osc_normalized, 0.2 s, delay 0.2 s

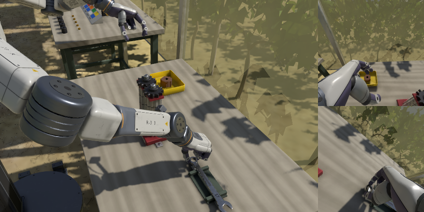R 612 -407 29, 0 0 -100, 100 0 0, 11, tips 16 28 125, 15 63 125, 6 44 67, -10 42 59, -21 41 54. L 575 40 292, 15 -55 -82, -96 -26 0, 69, tips 15 -5 124, 24 -89 126, 6 -89 125, -10 -40 66, -21 -39 59. Base. Camera 274 -877 677, 32 73 -61, 92 -40 1

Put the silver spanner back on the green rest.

[0.000, 0.000, 0.004, 0.000, 0.000, 0.000, 0.71, 0.000, -0.037, -0.001, 0.000, 0.041, 0.001, 0.000, 0.000, 0.000, 0.000, 0.000, 0.000, 0.000, 0.000, 0.000, 0.000, 0.000, 0.000, 0.000, 0.000, 0.000, -0.42, 0.000, 0.000, 0.000, 0.000, 0.000, 0.000, 0.000, 0.000, 0.000, 0.000, 0.000, 0.000, 0.000, 0.000, 0.000, 0.000, 0.000, 0.000]
